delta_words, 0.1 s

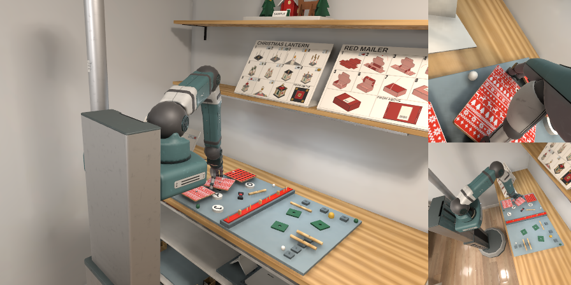R 42 675 1447, 1 100 -1, 29 0 96, 96, tips 15 -25 116, 21 117 118, 4 116 120. Base. Camera 1582, 2 30 95, 100 -5 0

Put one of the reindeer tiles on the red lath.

R right 1t500514505i500489504m500495500 B500500500
